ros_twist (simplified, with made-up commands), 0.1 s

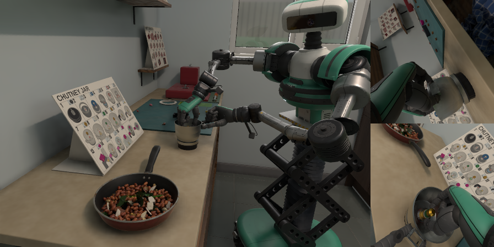R 550 -51 884, -1 -1 -100, 95 32 -2, 15, tips 15 26 124, 15 68 126, 6 44 74, -10 40 66, -21 39 59. L 484 -51 893, 95 3 -31, -3 100 1, 12, tips 15 -28 124, 15 -65 125, 6 -45 62, -10 -43 56, -22 -42 51. Base. Camera 800 933 1244, -22 -92 -32, -97 22 3

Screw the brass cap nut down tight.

right_twist: {linear: {x: -0.001, y: 0.007, z: 0.000}, angular: {x: 0.04, y: 0.02, z: 1.51}}
right_gripper: {position: 0.015}
right_thumb: {thumb_x: 0.000, thumb_y: 0.000, thumb_z: 0.000}
right_index: {index_x: 0.000, index_y: 0.000, index_z: 0.000}
right_middle: {middle_x: 0.000, middle_y: 0.000, middle_z: 0.000}
right_ring: {ring_x: 0.000, ring_y: 0.000, ring_z: 0.000}
right_little: {little_x: 0.000, little_y: 0.000, little_z: 0.000}
left_twist: {linear: {x: 0.000, y: 0.000, z: 0.000}, angular: {x: 0.00, y: 0.00, z: 0.00}}
left_gripper: {position: 0.000}
left_thumb: {thumb_x: 0.000, thumb_y: 0.000, thumb_z: 0.000}
left_index: {index_x: 0.000, index_y: 0.000, index_z: 0.000}
left_middle: {middle_x: 0.000, middle_y: 0.000, middle_z: 0.000}
left_ring: {ring_x: 0.000, ring_y: 0.000, ring_z: 0.000}
left_little: {little_x: 0.000, little_y: 0.000, little_z: 0.000}
cmd_vel: {linear: {x: 0.000, y: 0.000}, angular: {z: 0.00}}
